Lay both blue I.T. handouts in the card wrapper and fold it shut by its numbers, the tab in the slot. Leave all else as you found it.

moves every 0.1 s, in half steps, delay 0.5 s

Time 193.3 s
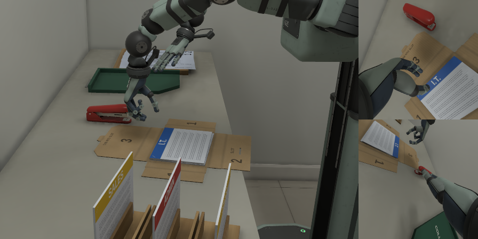C523 R504613635505600495426500432025t546587563i522620581m504629585r485622581e552507678 L485620551559580491579440486033t513483604i520438605m505438605r492466555e529527525

Lt500517497i495486497m501509470
hold
hold
hold
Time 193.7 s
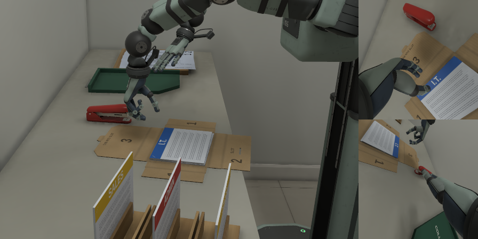C523 R504613635505600495426500432025t546587563i522620581m504629585r485622581e552507678 L485620551559580491579440486037t512487605i519432606m505444602r492466555e529527525

hold
Rt502499500i500499501m500499501
Rt515486508i497493508m499485512r500495504
Rt519462524i494482516m499446520r501463520
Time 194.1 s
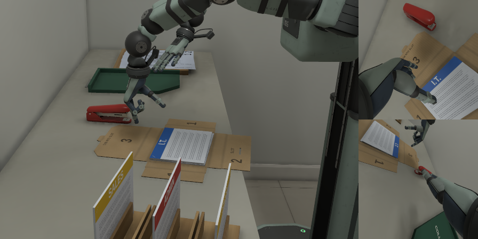C523 R504613635505600495426500432025t546587563i522620581m504629585r485622581e552507678 L485620551559580491579440486059t512509603i513412604m505463564r492466555e529527525

Rt503438536i492475518m501417495r504425506
Rt467425535i493478514m502428465r506422473
Rt450436519i497485508r505453456
Ri498493503m500491477r502485469
Rt480481497m501499493
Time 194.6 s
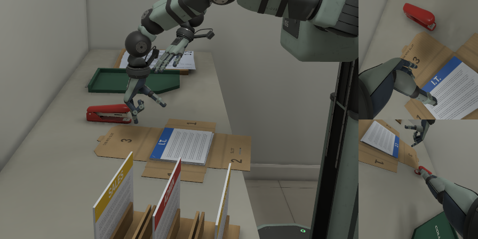C523 R504613635505600495426500432025t551585564i522619584m503625589r485621583e552507678 L485620551559580491579440486061t512511603i513411604m505463563r492466555e529527525

Rt492493498m501500496r500500495
R503498497t497502500i500498500 L504496499t500494501i499505501
R510500484499494501500t498507501i500496501m500500499 L504474496501504501500t501491501i500509500
R517502469500488503500t499510497i500493498r500500499 L507448490503508503500t500489496i500511495
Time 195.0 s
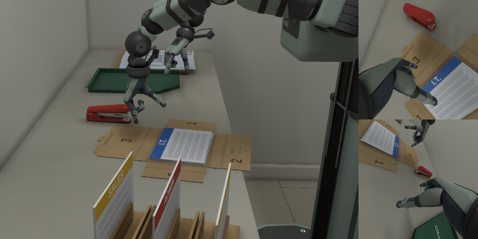C523 R504613635505600495426500432045t535508606i513593602m504538571r491536570e552507678 L485620551559580491579440486061t512511603i513411604m505463563r492466555e529527525

R526504455500482503500t500511491i500493493 L518452470510522507500t500489490i500510490e511456441
R530506445499478504500t500511488i500492489 L531474449518540513500t500489488i500509488
R530508439499476504500i500492488 L537494438523550517500t500493496i500502499m500500499
R530506439499476504500t500503495i500497494 L538506439523552517500t500501499i500499499
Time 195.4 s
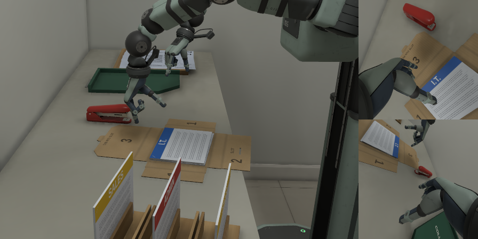C523 R504614635505600495427500432056t513492604i513585605m505537562r491534556e552507678 L485619551559580491579440486056t513508604i512415605m505463563r492466555e529527525

R530508442497476503500t500502497i500498497 L538510442523550517500t500499497i500502497
R531508443496476504500t500505499i500497501m500500499r500500499 L537510441523550517500t500497499i501504499
R531506443497476506500t499500500i500500499m500500499 L538510439523550517500t500501499i500500499
R531506443499476504500t500501500i500498499m500500499 L538510436523552517500t500499498i500501498
